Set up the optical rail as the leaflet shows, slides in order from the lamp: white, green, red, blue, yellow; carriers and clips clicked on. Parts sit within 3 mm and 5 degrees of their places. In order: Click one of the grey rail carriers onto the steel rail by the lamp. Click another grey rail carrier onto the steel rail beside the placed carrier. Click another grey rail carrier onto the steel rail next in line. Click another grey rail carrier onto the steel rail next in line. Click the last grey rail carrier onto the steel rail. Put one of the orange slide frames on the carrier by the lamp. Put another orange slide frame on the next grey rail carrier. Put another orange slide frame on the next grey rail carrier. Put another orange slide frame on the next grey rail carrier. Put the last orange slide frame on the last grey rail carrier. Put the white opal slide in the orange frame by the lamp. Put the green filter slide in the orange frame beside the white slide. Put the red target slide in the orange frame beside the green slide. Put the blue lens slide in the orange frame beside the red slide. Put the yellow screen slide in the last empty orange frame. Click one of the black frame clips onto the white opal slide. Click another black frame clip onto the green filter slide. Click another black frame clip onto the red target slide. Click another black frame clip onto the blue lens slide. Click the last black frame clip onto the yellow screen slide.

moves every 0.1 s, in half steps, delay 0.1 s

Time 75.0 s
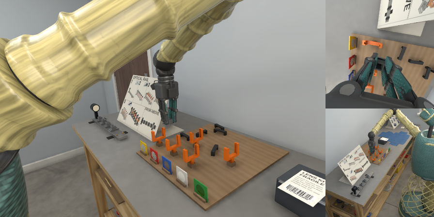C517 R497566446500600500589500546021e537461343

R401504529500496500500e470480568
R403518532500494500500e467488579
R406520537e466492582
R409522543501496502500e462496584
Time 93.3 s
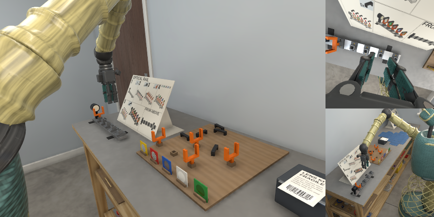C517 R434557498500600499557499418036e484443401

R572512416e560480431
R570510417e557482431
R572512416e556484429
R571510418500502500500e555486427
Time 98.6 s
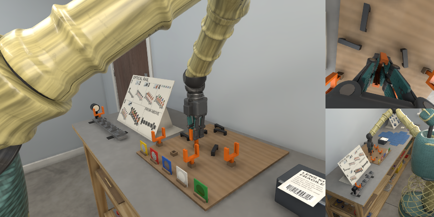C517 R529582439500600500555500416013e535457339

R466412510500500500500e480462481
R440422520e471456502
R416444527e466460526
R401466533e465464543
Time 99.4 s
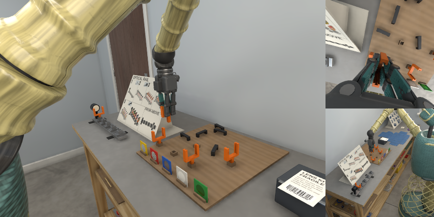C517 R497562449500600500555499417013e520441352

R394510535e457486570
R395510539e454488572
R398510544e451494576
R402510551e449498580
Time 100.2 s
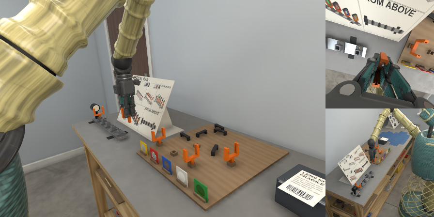C517 R453566470500600499556499417013e497440386

R423510578503498501500e446524575
R428510584e446530575
R433510589e446534575
R434510590e445540573
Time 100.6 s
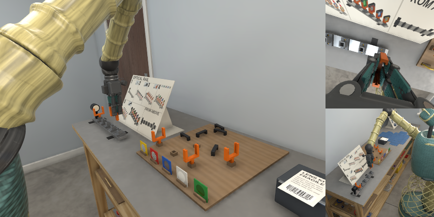C517 R436568488499600499556499417013e484446403

R437512591e443542569
R438510588e441544566
R437510591e440548564
R441512586e440550560
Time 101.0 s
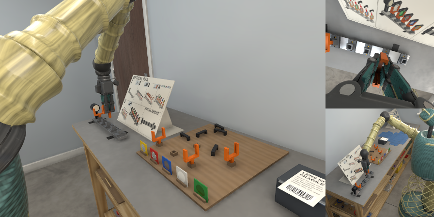C517 R422570508499600499557499418013e471456418

R446514579e443550553
R454516565501498502500
R467514551
R481512531
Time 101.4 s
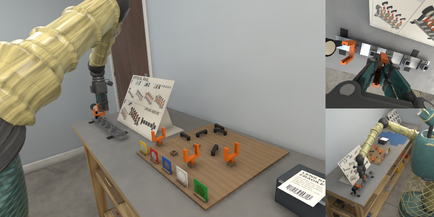C517 R410574524498600498557499418013e460467428

R491512517502500499500
R497508506
hold
R502500499
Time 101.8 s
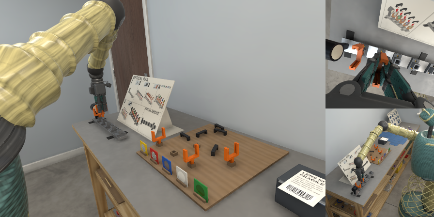C517 R408576527499600499557500418013e458468430

hold
R500500500
hold
hold
hold
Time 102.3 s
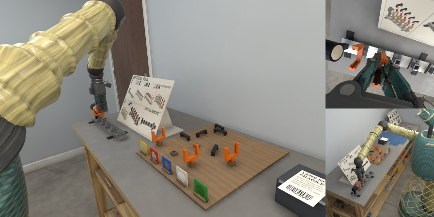C517 R408576527499600499557500418013e458469430

hold
R502500499
hold
hold
R499498498
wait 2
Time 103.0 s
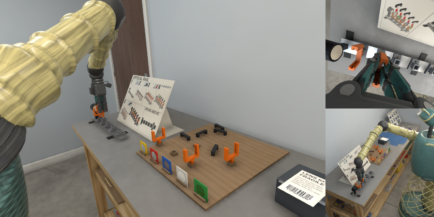C517 R408576527499600499557500418013e458468430

hold
hold
R500500500
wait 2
R500508500
R499518498502498499500
R499520498
R500516500
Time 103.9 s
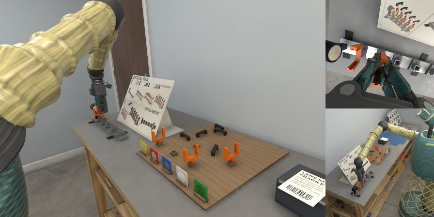C517 R408578527499600500558500419013e458469430

R500516500
R499520498e504514507
R499520498
R500516500
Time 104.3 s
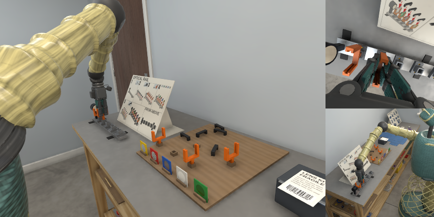C517 R408583527499600500558500419013e458472432

R500508500
hold
hold
hold
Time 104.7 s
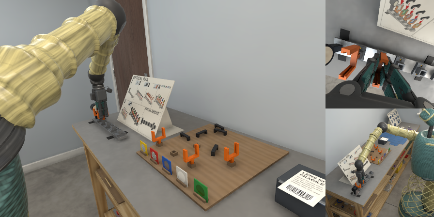C517 R408584527499600500558500419013e458472432

R500500500500500500516
hold
hold
hold
hold
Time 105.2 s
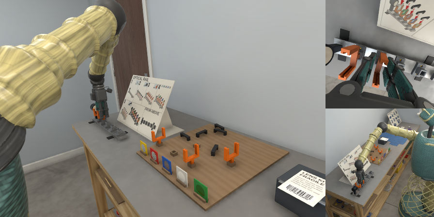C517 R409584527499600500558500419030e458472432

hold
R498480501
R499458498
R502436496e506468483
R508424491e512462477
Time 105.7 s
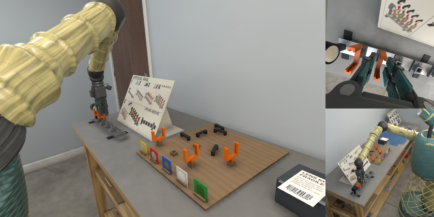C517 R408576527499600500558500419030e459468430

R527422475e529448465
R548432454e547442453
R567452439e562446444
R575476430e568456441
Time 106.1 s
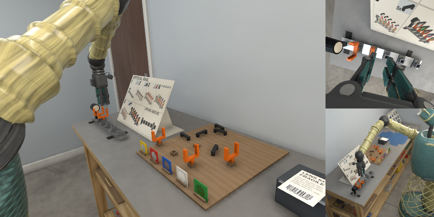C517 R418561518499600500558501419030e468455419

R579492425e569462440
R578502423e568470441
R578508423e566474442
R579512425e563480441
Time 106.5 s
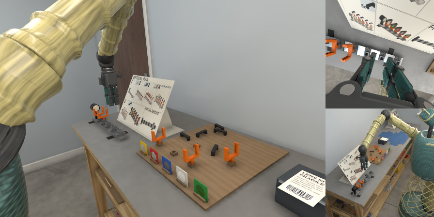C517 R435561501499600501558501419030e483448406

R579512425e560482440
R579512425e560486436
R579510425499502498500e557486435
R578512423e556490433
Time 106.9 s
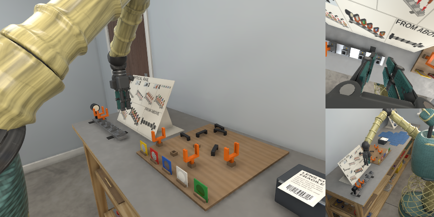C517 R453564484499600501557501418030e497444391

R578510426e555490432
R578510426e553494431
R578512426e552496429
R578512426e549500428
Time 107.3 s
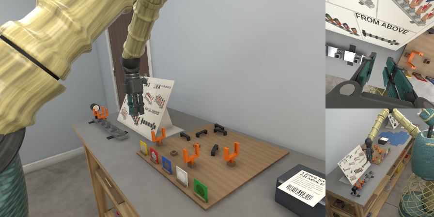C517 R470566468500600501557501418030e509442375

R576514427e546502428
R568514434e542504432
R558514444e533506444
R546514455e525506458
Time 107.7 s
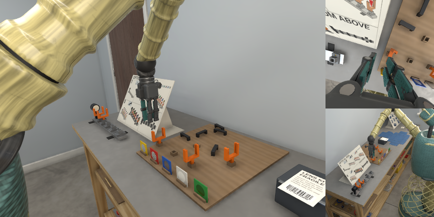C517 R486570453499600501557501418030e519444360

R528514473e514506476
R515512487e507504492
R506506494e502502499
hold
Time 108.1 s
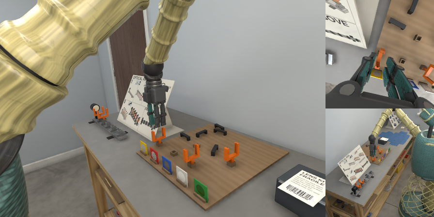C517 R490572449500600500557500418030e521445356

hold
R498500501
hold
hold
hold
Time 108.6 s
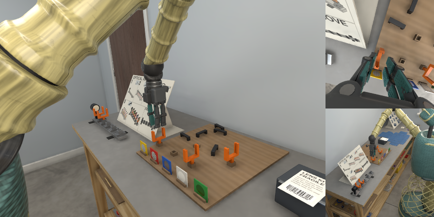C517 R490572449500600500557500418030e521445356

R499500503
hold
hold
hold
R498512501
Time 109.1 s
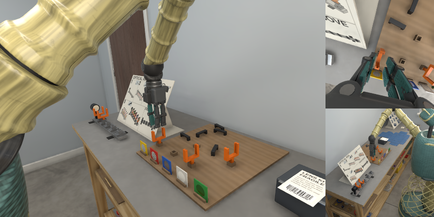C517 R490572449500600500557500418030e521445357

R498528501500502500500
R499544503e504516523
R499552503500502500500e504522528
R500550500500502500500e503520526
